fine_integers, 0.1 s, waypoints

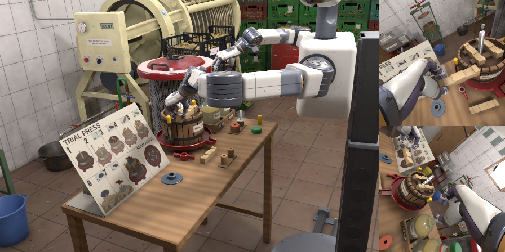R 508 -215 1087, 34 0 -94, 76 59 28, 32, tips 15 23 125, 24 70 125, 7 70 125, -10 40 66, -22 39 59. L 580 144 1008, 3 -26 -97, -99 9 -5, 19, tips 15 -28 124, 24 -62 125, 6 -63 125, -10 -43 56, -22 -41 51. Base. Camera 25 1417 1530, 35 -86 -38, -93 -35 -7
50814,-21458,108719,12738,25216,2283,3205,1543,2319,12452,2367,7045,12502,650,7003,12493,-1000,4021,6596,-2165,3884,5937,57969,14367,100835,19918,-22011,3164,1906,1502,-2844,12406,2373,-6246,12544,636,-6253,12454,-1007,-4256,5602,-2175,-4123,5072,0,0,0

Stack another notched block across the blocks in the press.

50796,-21425,108779,12905,25164,2339,3247,1558,2219,12460,2366,7040,12504,648,6996,12497,-1006,4019,6548,-2074,3892,5865,66117,7514,107882,20333,-21827,3044,539,1624,-4365,11916,2250,-5411,12295,594,-5512,12168,-1020,-4282,5593,-2088,-4028,5138,-34,-23,3
